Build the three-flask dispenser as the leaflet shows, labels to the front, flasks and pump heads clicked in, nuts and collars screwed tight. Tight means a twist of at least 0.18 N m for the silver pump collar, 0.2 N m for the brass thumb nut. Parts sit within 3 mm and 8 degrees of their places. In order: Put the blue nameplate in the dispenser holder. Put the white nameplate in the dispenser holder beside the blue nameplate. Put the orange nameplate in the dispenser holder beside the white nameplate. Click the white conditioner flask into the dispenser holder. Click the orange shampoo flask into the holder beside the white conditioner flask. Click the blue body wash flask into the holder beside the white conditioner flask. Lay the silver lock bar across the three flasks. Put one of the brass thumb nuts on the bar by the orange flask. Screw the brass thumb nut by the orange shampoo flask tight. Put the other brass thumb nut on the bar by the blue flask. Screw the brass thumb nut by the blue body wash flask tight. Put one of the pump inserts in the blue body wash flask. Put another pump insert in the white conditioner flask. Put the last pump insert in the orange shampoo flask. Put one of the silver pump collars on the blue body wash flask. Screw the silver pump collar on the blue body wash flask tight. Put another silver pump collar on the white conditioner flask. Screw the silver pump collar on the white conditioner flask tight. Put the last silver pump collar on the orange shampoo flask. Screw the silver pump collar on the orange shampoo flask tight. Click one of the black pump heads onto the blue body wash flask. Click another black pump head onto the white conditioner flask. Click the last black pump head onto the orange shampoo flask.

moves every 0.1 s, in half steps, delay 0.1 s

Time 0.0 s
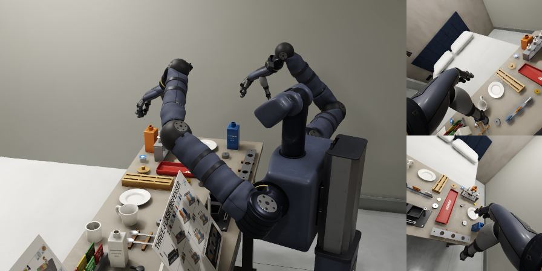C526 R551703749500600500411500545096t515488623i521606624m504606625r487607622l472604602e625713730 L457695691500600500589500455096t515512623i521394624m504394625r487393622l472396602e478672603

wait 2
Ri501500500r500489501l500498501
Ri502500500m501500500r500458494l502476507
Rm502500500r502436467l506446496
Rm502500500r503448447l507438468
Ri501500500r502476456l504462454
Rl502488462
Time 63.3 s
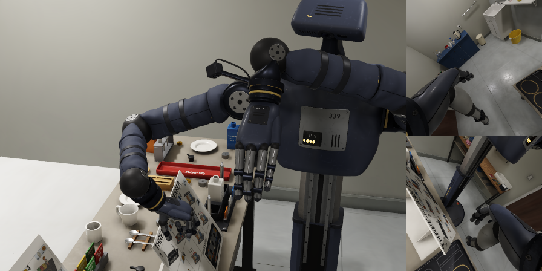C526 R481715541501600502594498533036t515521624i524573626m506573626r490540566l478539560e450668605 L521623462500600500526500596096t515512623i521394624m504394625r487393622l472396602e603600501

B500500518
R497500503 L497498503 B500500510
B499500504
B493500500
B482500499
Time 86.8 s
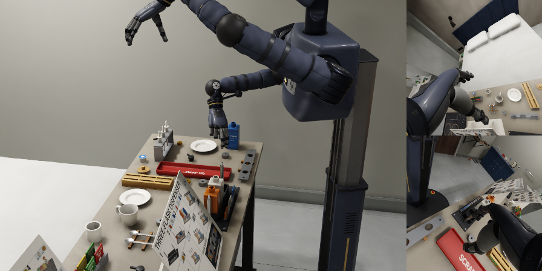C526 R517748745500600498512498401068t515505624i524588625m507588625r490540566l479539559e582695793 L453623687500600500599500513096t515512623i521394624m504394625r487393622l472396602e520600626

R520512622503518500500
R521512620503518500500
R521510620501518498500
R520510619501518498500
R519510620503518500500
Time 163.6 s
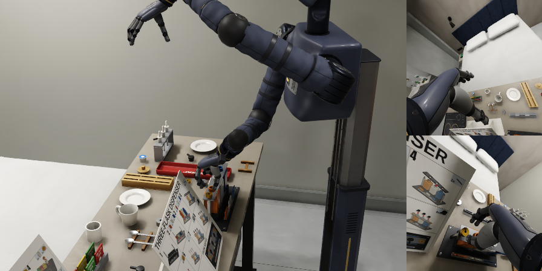C526 R501748660499600500408500539030t515524624i524569626m506569626r490540564l478540559e553717724 L454624688500600500599500512096t515512623i521394624m504394625r487393622l472396602e521600626

R478508576501466498500e492496603
R472532592501460498500e498490626
R470540603500462500500r500500501e503480636
R469542608500462500500e507466637
R469542605500462500500e508454630
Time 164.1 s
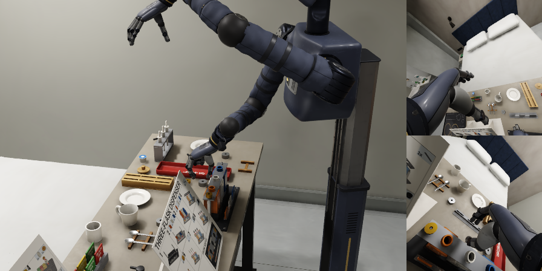C526 R494753683500600500400500509037t515520624i524573626m507573626r490540566l478540559e551715752 L454624688500600500599500512096t515512623i521394624m504394625r487393622l472396602e521600626

R468540603497464500500e509444620
R469542605497464500500e508438609
R468542606500462500500e504432595
R466542608500462500500e500432581
R468542606500464500500e493432567
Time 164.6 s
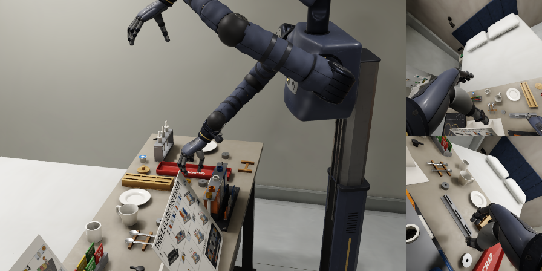C526 R485764712500600500404500473038t515520624i524573626m507573626r490540566l478540559e552700782 L454624688500600500599500512096t515512623i521394624m504394625r487393622l472396602e521600626

R470542600500464500500
R473542585497470500500
R480542564497478500500
R489540535500488500500
R496536515502496501500
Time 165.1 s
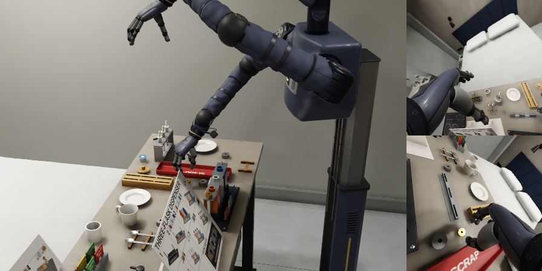C526 R478776735500600500415500448038t515520624i524573626m507573626r490540566l478540559e548685794 L454624688500600500599500512096t515512623i521394624m504394625r487393622l472396602e521600626

R499522502
hold
R500500500500500500500
hold
hold
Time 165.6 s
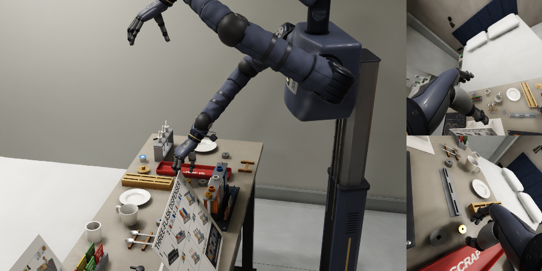C526 R478780736500600500415500447038t515520624i524573626m507573626r490540566l478540559e547686793 L454624688500600500599500512096t515512623i521394624m504394625r487393622l472396602e521600626

R504510493
R509520486
R510526485
R509530486t500505500i500495500m500495500
R506530492t500512500i500489500m500489500
